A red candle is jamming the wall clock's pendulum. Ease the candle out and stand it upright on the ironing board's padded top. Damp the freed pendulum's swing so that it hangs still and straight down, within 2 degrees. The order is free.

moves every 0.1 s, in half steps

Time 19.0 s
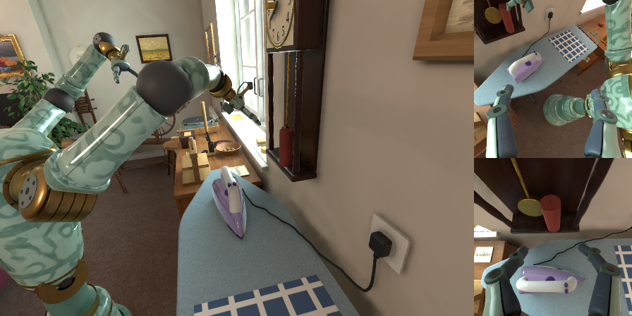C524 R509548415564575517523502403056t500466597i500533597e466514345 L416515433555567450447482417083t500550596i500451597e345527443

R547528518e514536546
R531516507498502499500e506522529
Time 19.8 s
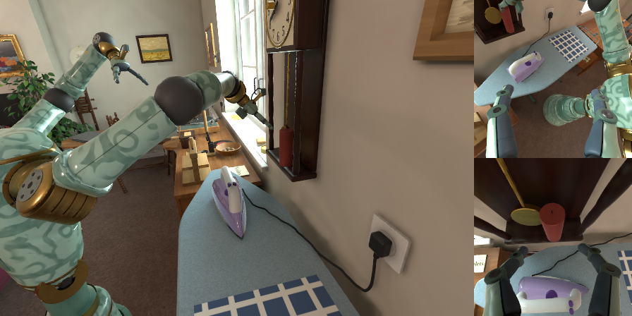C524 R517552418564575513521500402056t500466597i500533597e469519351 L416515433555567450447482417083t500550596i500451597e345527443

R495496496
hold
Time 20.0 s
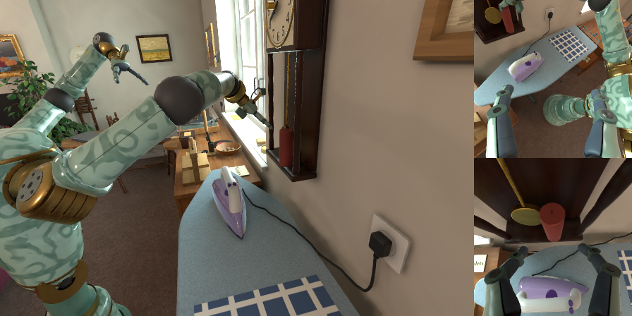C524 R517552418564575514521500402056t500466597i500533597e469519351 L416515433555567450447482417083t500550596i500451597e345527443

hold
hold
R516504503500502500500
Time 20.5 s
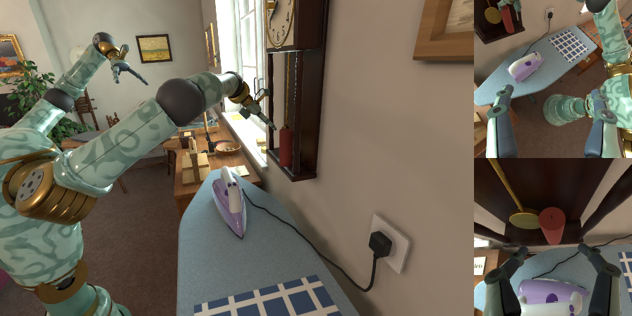C524 R521553418564576513520500402056t500466597i500533597e469521354 L416515433555567450447482417083t500550596i500451597e345527443

R550514508
R543516509
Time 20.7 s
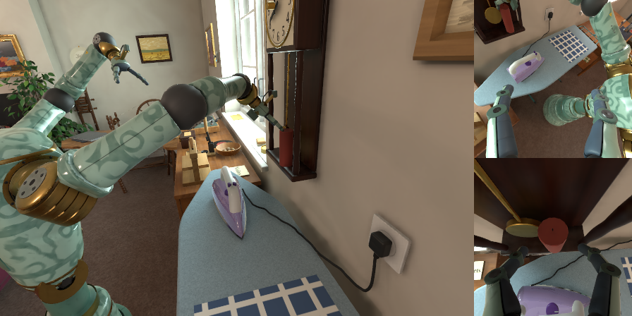C524 R527555420564576513520500402056t500466597i500533597e469524358 L416515433555567450447482417083t500550596i500451597e345527443

R534520506e502538534
R518522501e506534521
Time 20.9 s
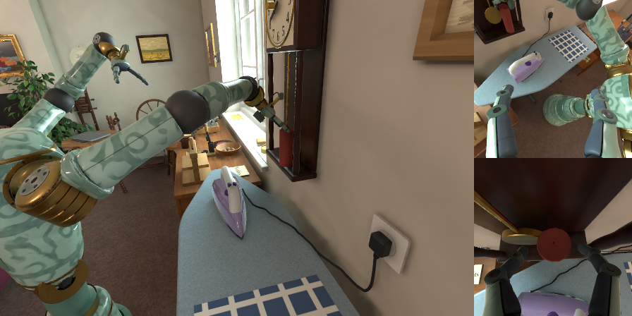C524 R531557421564576513520500402056t500466597i500533597e469528361 L416515433555567450447482417083t500550596i500451597e345527443

R505522497
R499520498
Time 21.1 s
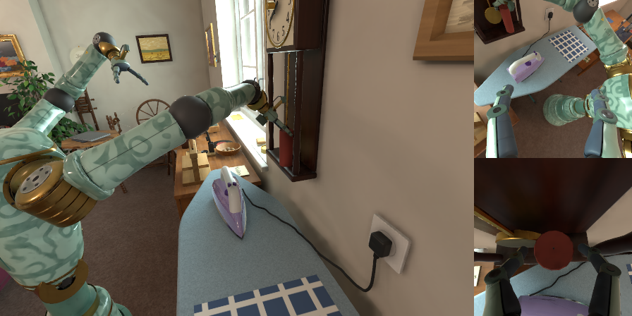C524 R532560421564576513520500402056t500466597i500533597e470530361 L416515433555567450447482417083t500550596i500451597e345527443

R497518497
R497510497
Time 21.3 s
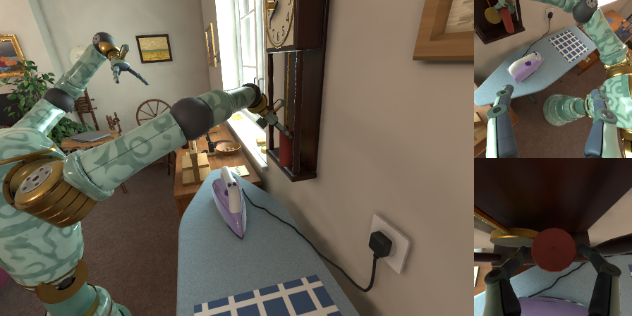C524 R532562421564576513520500402056t500466597i500533597e471530361 L416515432555567450447482417083t500550596i500451597e345527443

hold
hold
Rt500506500i500494500
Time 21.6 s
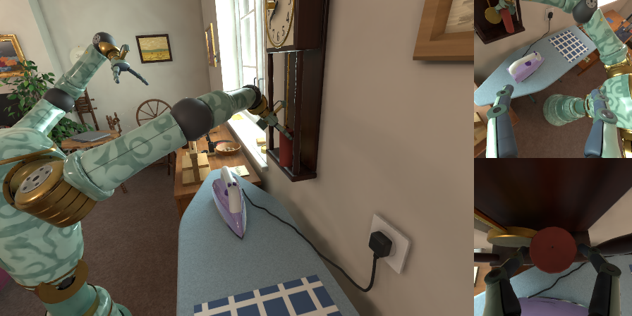C524 R532563421564576513520500402056t500466597i500533597e471531361 L416515433555567450447482417083t500550596i500451597e345527443

hold
hold
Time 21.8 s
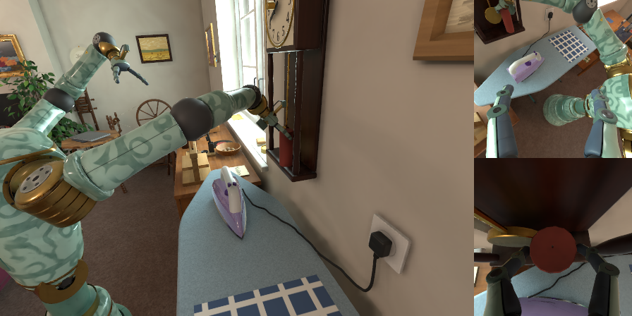C524 R532563421564576513520500402048t500470597i500529597e471531361 L416515433555567450447482417083t500550596i500451597e345527443

Ri500495500
Ri500495500
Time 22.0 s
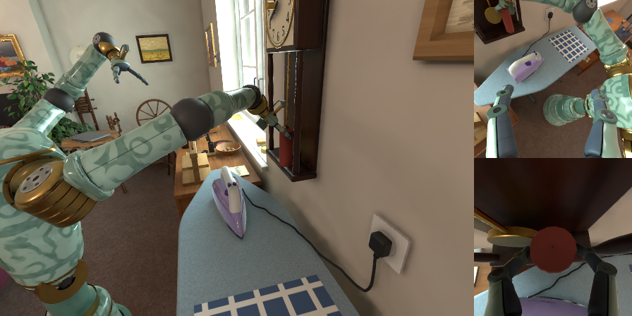C524 R532563421564576513520500402044t500472597i500526597e471530361 L416515433555567450447482417083t500550596i500451597e345527443

Ri500495500
Rt500504500i500501500
Rt500505500i500501500
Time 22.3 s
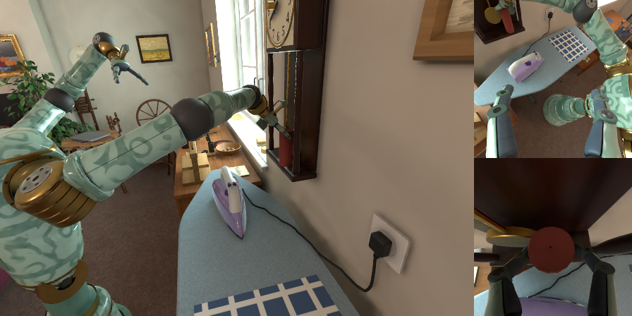C524 R532562421564576513520500402042t500473597i500525597e471530361 L416515433555567450447482417083t500550596i500451597e345527443

hold
Rt500504499i500492499
Rt500511497i500478495
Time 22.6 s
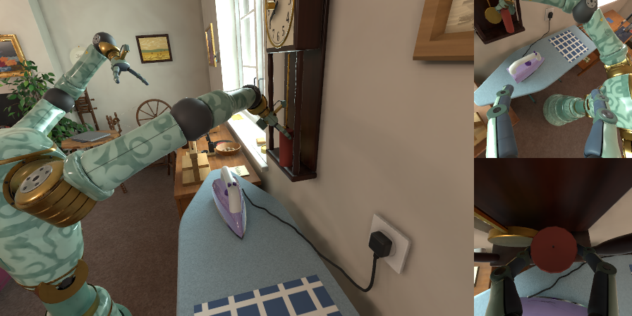C524 R532563421564576513520500402040t500475596i500526597e471530361 L416515433555567450447482417083t500550596i500451597e345527443

Rt500519494i500468489
Rt500521493i500468487
R496496499t500523493i500468487
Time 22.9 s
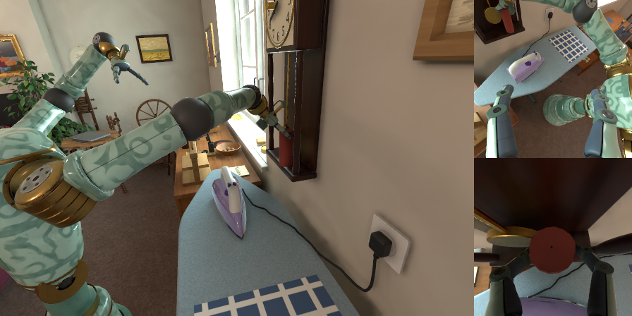C524 R532563421564576513520500402038t500475596i500524597e471531361 L416515433555567450447482417083t500550596i500451597e345527443

R497492497t500523492
R496490493
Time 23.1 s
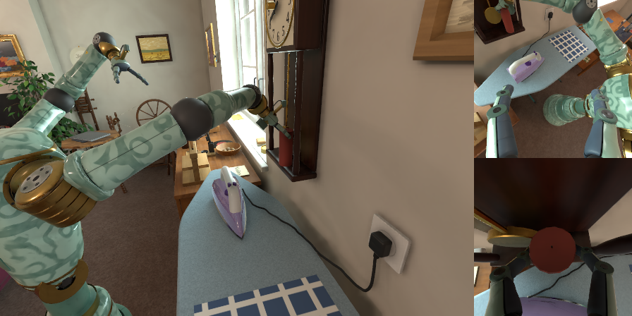C524 R532562421564576513520500402038t500476596i500524597e471530361 L416515433555567450447482417083t500550596i500451597e345527443

R496490486
R496494484
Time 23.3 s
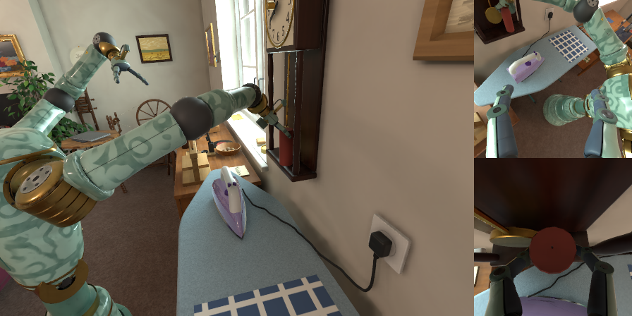C524 R532562420564576513520500402038t500476596i500524597e471530360 L416515433555567450447482417083t500550596i500451597e345527443

R496496484
R496496486
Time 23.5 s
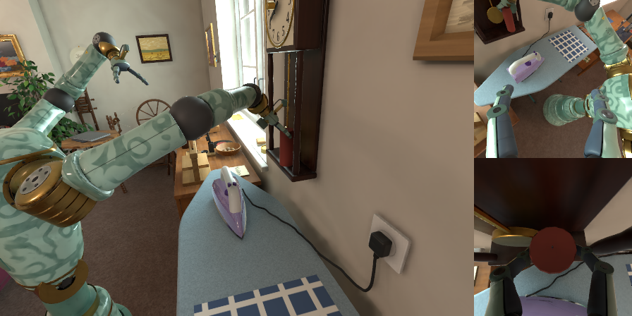C524 R532561418564576513520500402038t500476596i500524597e471529358 L416515432555567450447482417083t500550596i500451597e345527443

R495496490
R496496493
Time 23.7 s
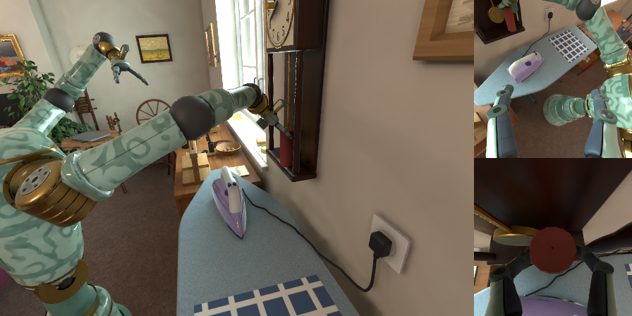C524 R532561418564576513520500402038t500476596i500524597e472529357 L416515433555567450447482417083t500550596i500451597e345527443

R495498494
R495498494
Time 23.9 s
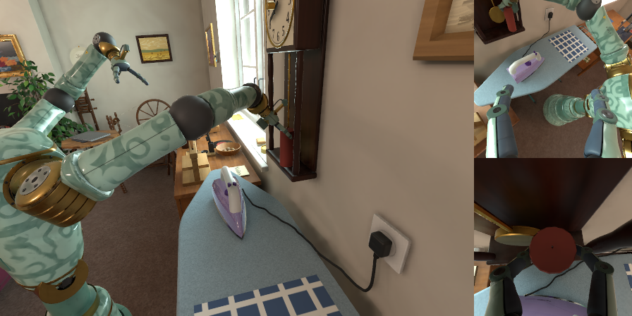C524 R532561417564576513520500402038t500476596i500524597e472529356 L416515433555567450447482417083t500550596i500451597e345527443

R491496495
R475492493
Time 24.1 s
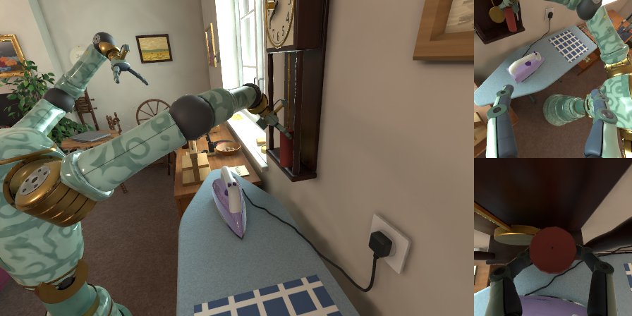C524 R532561417564576513520500402038t500476596i500524597e472528356 L416515433555567450447482417083t500550596i500451597e345527443

R459488490
R446486486
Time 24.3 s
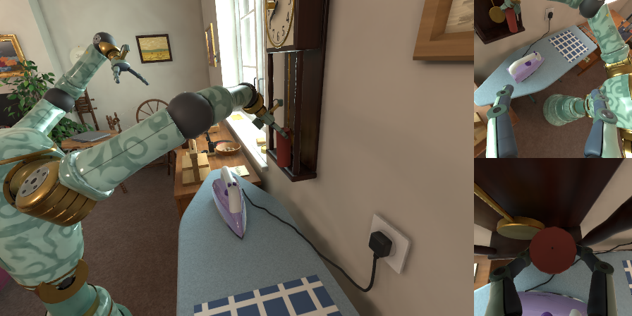C524 R528560416564575513520500402038t500476596i500524597e472526353 L416515433555567450447482417083t500550596i500451597e345527443

R439484486
R449486489
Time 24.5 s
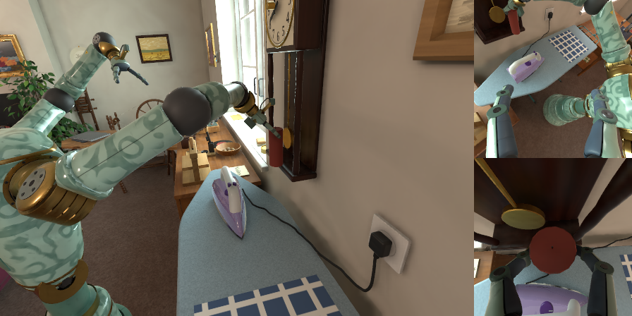C524 R521559415564575513520500402038t500476596i500524597e471523349 L416515432555567450447482417083t500550596i500451597e345527443

R465490492
R481494494
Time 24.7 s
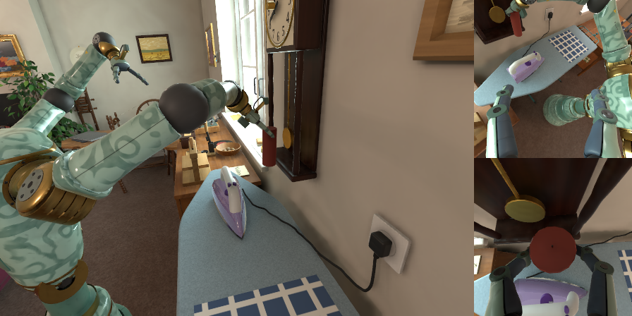C524 R517558414564575513520500402038t500476596i500524597e471522347 L416515432555567450447482417083t500550596i500451597e345527443

hold
hold
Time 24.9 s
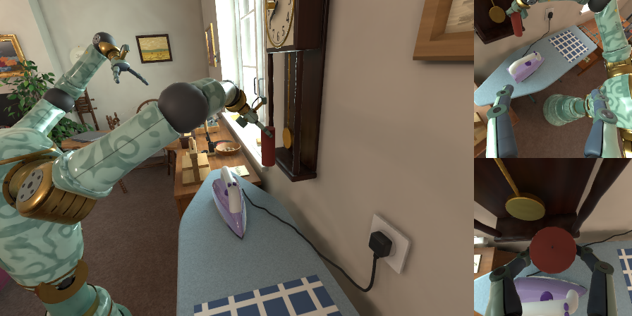C524 R517558414564575513520500402038t500476596i500524597e471522347 L416515433555567450447482417083t500550596i500451597e345527443

R489498480
R481500457e510506459
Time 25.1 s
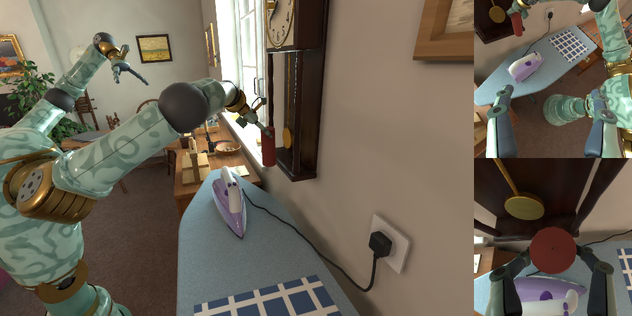C524 R516558412564575513520500402038t500476596i500524597e471522345 L416515433555567450447482417083t500550596i500451597e345527443

R476500434500498500500
R472502419500496500500
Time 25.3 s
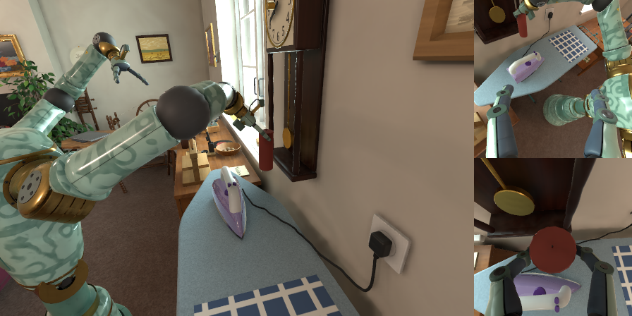C524 R514558405564575513520500402038t500476596i500524597e473523337 L416515433555567450447482417083t500550596i500451597e345527443

R469502407499496502500
R466502404499496502500
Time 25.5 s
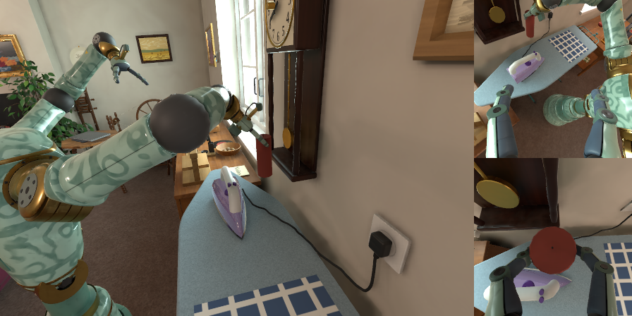C524 R511559395564576514522500402037t500476596i500524597e473525326 L416515432555567450447482417083t500550596i500451597e345527443

R465504406500496500500
R467510407500496500500e500582415
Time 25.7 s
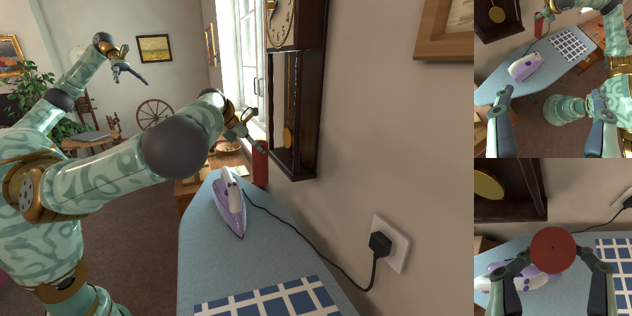C524 R507559385563576516524500403037t500476596i500524597e473531315 L416515432555567450447482417083t500550596i500451597e345527443

R468524411499496502500
R469538420499496502500
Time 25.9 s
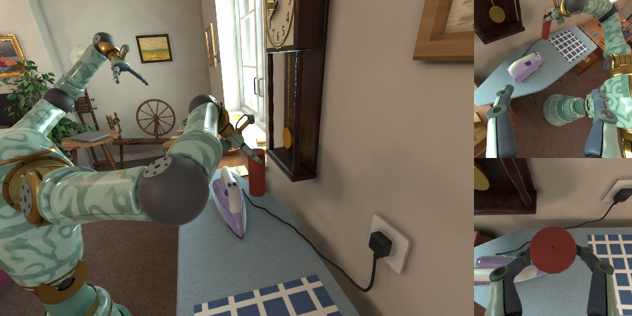C524 R504562375563576517525500403037t500476596i500524597e473543306 L416515432555567450447482417083t500550596i500451597e345527443

R475556436
R479572450
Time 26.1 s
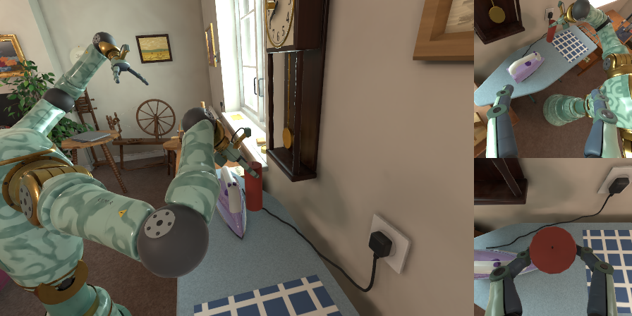C524 R501568368562576517526500404037t500476596i500524597e471558302 L416515432555567450447482417083t500550596i500451597e345527443

R486582464e468594474
R490586476e466570475
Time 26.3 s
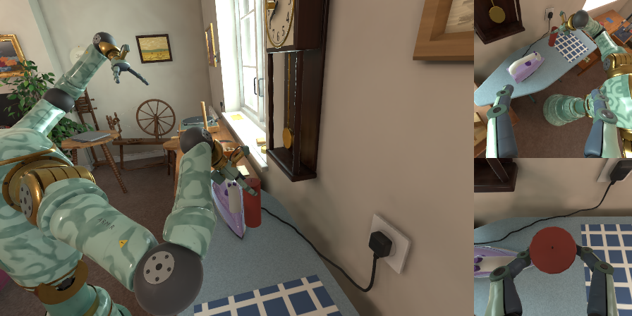C524 R500575365562577517526500404037t500476596i500524597e468569299 L416515432555567450447482417083t500550596i500451597e345527443

R491586483
R492584485
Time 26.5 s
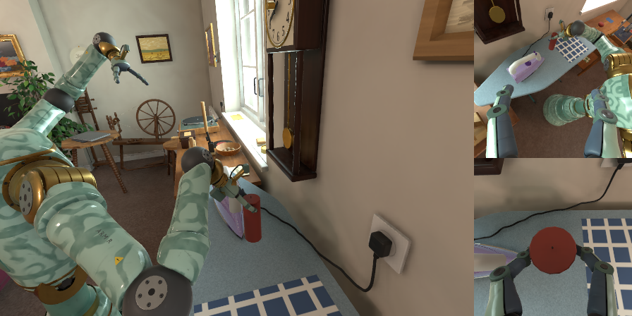C524 R499587362562577517526500403037t500476596i500524597e464576296 L416515432555567450447482417083t500550596i500451597e345527443

R493570488
R493554489500498500500
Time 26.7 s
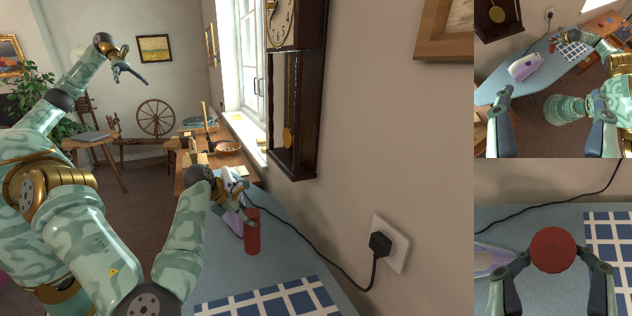C524 R499596361562577517526500403037t500476596i500524597e460580294 L416515432555567450447482417083t500550596i500451597e345527443

R495536494
R497522497
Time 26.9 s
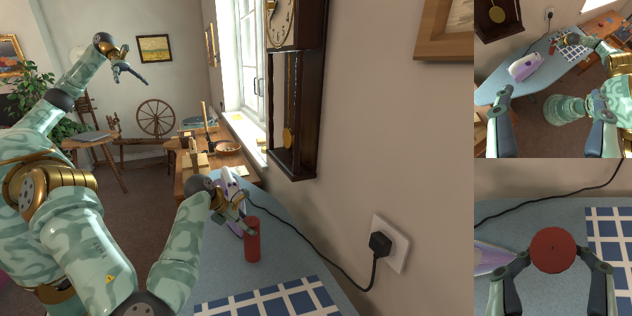C524 R499600360562577517527500404037t500476596i500524597e458582293 L416515432555567450447482417083t500550596i500451597e345527443

R496516499
R496512499
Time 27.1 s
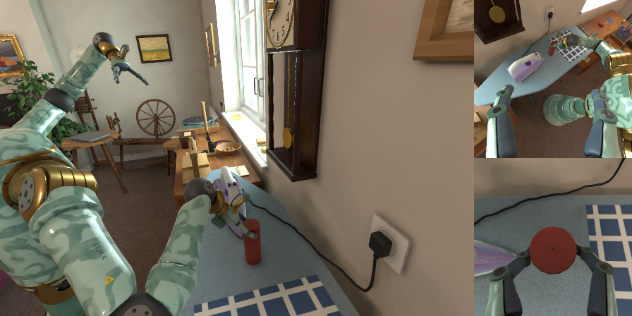C524 R498602360562577517527500404037t500476596i500524597e457583292 L416515432555567450447482417083t500550596i500451597e345527443

R498506499
hold
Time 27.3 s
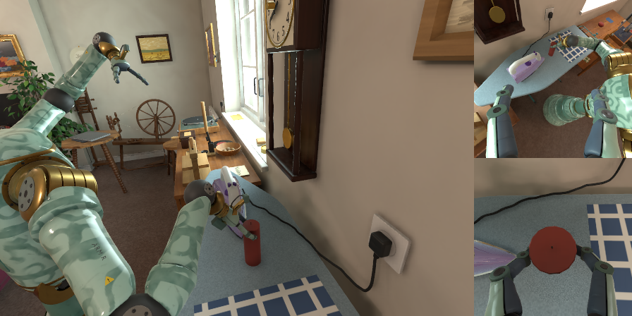C524 R498603360562576517527500404037t500476596i500524597e457583292 L416515432555567450447482417083t500550596i500451597e345527443

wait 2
Rt500511498i500482496
R499500498t500499500i500499500
R499498498t500498500i500502500
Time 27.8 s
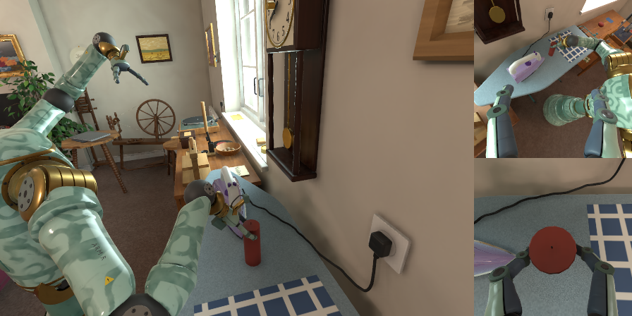C524 R498603360562576517527500404040t500474596i500525597e457583292 L416515432555567450447482417083t500550596i500451597e345527443

Rt500496500i500504500
R498498499t500491500i500510500
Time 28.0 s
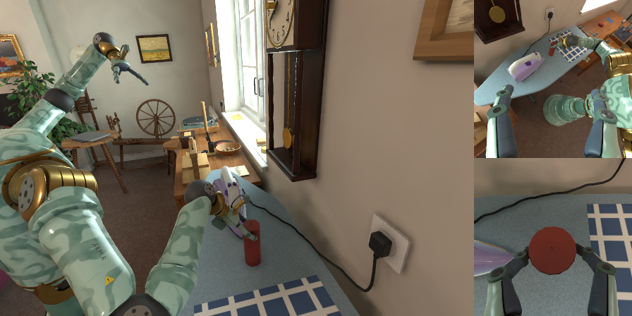C524 R499603360562577517527500404043t500473596i500526597e457583292 L416515433555567450447482417083t500550596i500451597e345527443

R496494499t500480500i500521500
R488480497t500479500i500521500
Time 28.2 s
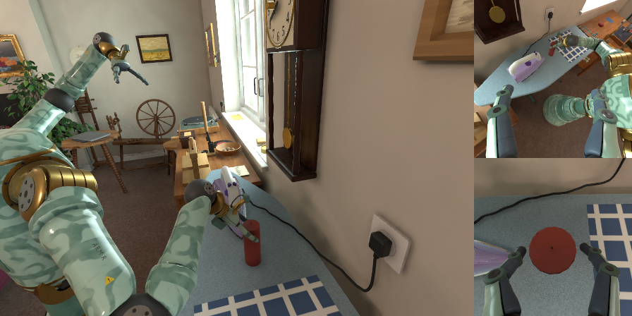C524 R498602360562577517527500404070t500459597i500540598e457583293 L416515432555567450447482417083t500550596i500451597e345527443

R481466494t500486500i500514499
R475454493
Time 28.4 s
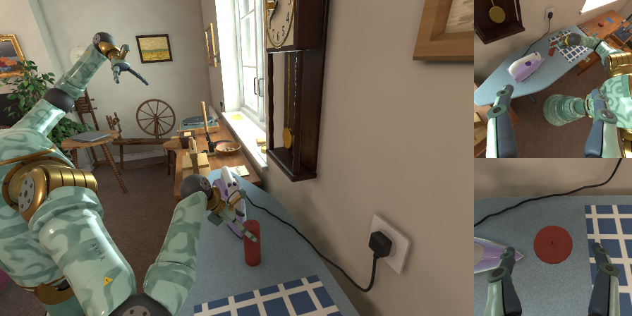C524 R496598359562577517527500404084t500450596i500549597e457583292 L416515432555567450447482417083t500550596i500451597e345527443

R473444492i500501500
R473434492
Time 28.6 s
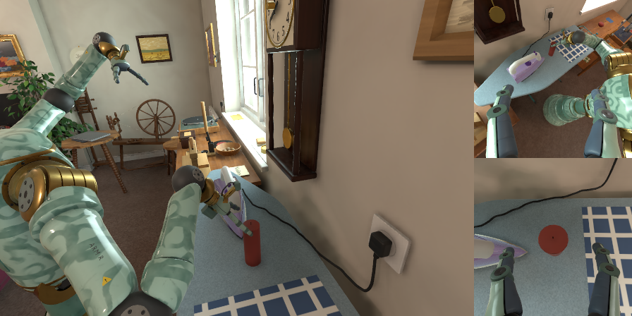C524 R493592359562577517527500404084t500450597i500549597e458582293 L416515432555567450447482417083t500550596i500451597e345527443

R473426492
R481440494
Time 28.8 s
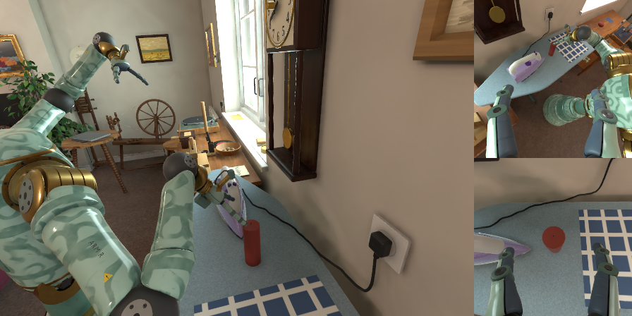C524 R491586358562577517527500404084t500450597i500550597e460580294 L416515432555567450447482417083t500550596i500451597e345527443

R490470497
R496490499
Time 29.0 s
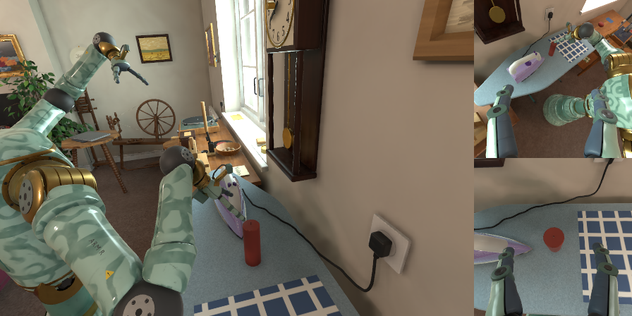C524 R490582358562577517527500404084t500450597i500549597e461578295 L416515432555567450447482417083t500550596i500451597e345527443

hold
hold
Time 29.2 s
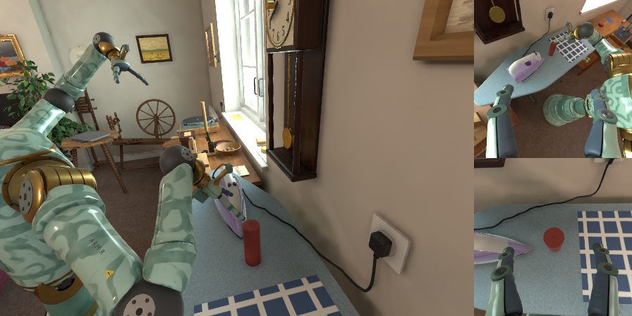C524 R490582358562577517527500404084t500450597i500549597e462578295 L416515432555567450447482417083t500550596i500451597e345527443

hold
hold
